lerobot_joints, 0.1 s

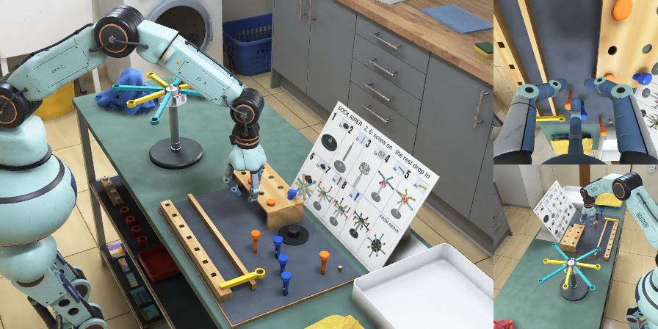R joints 38 47 74 1 55 -5, 474 -389 134, -2 -3 -100, 83 -55 1, 32, tips 0 -24 147, 21 12 146, -21 12 146. Torso joints 315. Base. Camera -159 -1608 1158, 38 73 -56, 89 -46 0
{"j1.pos": 38.3, "j2.pos": 46.8, "j3.pos": 74.4, "j4.pos": 1.0, "j5.pos": 54.6, "j6.pos": -5.2, "grip.pos": 23, "thumb_x.pos": 0.0, "thumb_y.pos": -23.8, "thumb_z.pos": 146.7, "index_x.pos": 20.9, "index_y.pos": 11.9, "index_z.pos": 146.3, "middle_x.pos": -21.0, "middle_y.pos": 11.8, "middle_z.pos": 146.4, "t1.pos": 314.8, "forward.pos": 0.0, "left.pos": 0.0, "turn_left.pos": 0.0}

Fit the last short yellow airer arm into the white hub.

{"j1.pos": 42.5, "j2.pos": 48.6, "j3.pos": 72.4, "j4.pos": 1.0, "j5.pos": 55.4, "j6.pos": -35.1, "grip.pos": 23, "thumb_x.pos": 0.0, "thumb_y.pos": -23.7, "thumb_z.pos": 146.7, "index_x.pos": 20.2, "index_y.pos": 11.9, "index_z.pos": 146.4, "middle_x.pos": -20.9, "middle_y.pos": 11.6, "middle_z.pos": 146.4, "t1.pos": 314.8, "forward.pos": 0.0, "left.pos": -0.1, "turn_left.pos": 0.0}
